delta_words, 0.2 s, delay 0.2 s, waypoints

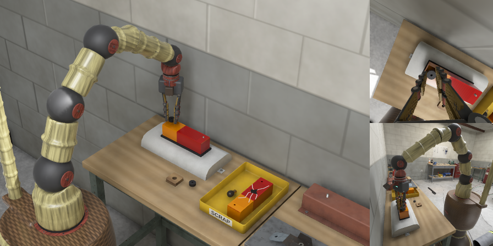R -55 1323 1931, 0 100 0, 99 1 -17, 24. Camera 1460, 0 57 82, 100 0 0

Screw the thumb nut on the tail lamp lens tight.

R right 1 tipaway 0 open 10
